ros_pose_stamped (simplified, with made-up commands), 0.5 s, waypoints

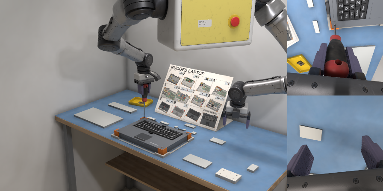R 172 -281 120, 14 -11 -98, -62 -79 0, 94. L 550 52 196, -1 1 -100, -26 97 1, 31. Base. Camera -1161 608 829, 89 -29 -34, -31 -95 -1
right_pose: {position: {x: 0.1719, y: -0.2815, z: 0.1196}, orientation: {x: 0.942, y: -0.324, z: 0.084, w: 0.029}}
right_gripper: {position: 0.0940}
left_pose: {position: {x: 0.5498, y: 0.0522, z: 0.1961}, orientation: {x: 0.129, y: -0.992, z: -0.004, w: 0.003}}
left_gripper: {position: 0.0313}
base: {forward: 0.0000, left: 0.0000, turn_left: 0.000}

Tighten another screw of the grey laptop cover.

right_pose: {position: {x: 0.1717, y: -0.2818, z: 0.1198}, orientation: {x: 0.942, y: -0.323, z: 0.083, w: 0.030}}
left_pose: {position: {x: 0.5453, y: 0.0500, z: 0.2089}, orientation: {x: 0.212, y: -0.977, z: -0.001, w: -0.001}}
left_gripper: {position: 0.0222}
base: {forward: 0.0002, left: 0.0001, turn_left: 0.000}
